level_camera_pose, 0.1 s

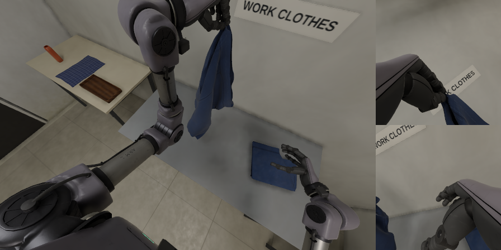R 401 549 127, -60 52 60, 68 -6 73, 84, tips 15 -3 124, 25 96 126, 5 97 125, -15 97 122, -38 92 108. L 97 174 401, 63 64 43, -54 76 -35, 0, tips 14 -38 123, 21 -50 126, 5 -49 125, -11 -47 122, -28 -49 109. Base. Head 31 63. Camera 935, 0 89 45, 100 0 0
R600637282440552560568494573084t500500500i500500500m500500500r500500500l500500500 L524544350563564543446576465000t500500500i500500500m500500500r500500500l500500500 B500500500 E500500

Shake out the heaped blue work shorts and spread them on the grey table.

R598635286435542563568496573085l499503498 L526543348566564539445577468000t506465481i498524487m500512493
